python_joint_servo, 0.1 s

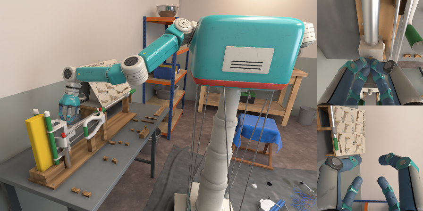R joints 73 34 -93 120 118 20 -3, 310 123 434, 3 100 -2, 71 0 70, 42, tips 0 -28 123, 28 0 123, 0 28 123, -28 0 123. L joints -50 35 62 70 43 -81 47, -218 762 191, -29 12 -95, 48 -84 -25, 0, tips 0 6 124, 7 0 124, 0 -7 124, -7 0 125. Torso joints 623. Base. Camera -920 295 584, 93 7 -37, 9 -99 4
right.servo_j([1.279, 0.588, -1.616, 2.088, 2.059, 0.358, -0.045])
right.gripper.move(0.042)
right.move_thumb(0.000, -0.028, 0.123)
right.move_index(0.028, 0.000, 0.123)
right.move_middle(0.000, 0.028, 0.123)
right.move_ring(-0.028, 0.000, 0.123)
left.servo_j([-0.868, 0.614, 1.078, 1.219, 0.748, -1.420, 0.819])
left.gripper.move(0.000)
left.move_thumb(0.000, 0.006, 0.124)
left.move_index(0.007, 0.000, 0.124)
left.move_middle(0.000, -0.007, 0.124)
left.move_ring(-0.007, 0.000, 0.125)
torso.move(0.623)
base.move(0.000, 0.000, 0.000)

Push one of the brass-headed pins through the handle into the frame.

right.servo_j([1.288, 0.582, -1.621, 2.088, 2.072, 0.365, -0.052])
right.move_thumb(0.000, -0.027, 0.123)
right.move_index(0.027, 0.000, 0.123)
right.move_middle(0.000, 0.027, 0.123)
left.servo_j([-0.842, 0.615, 1.061, 1.165, 0.736, -1.383, 0.804])
left.move_thumb(0.000, -0.006, 0.117)
left.move_index(-0.011, 0.000, 0.114)
left.move_middle(0.000, 0.010, 0.114)
left.move_ring(0.012, 0.000, 0.113)
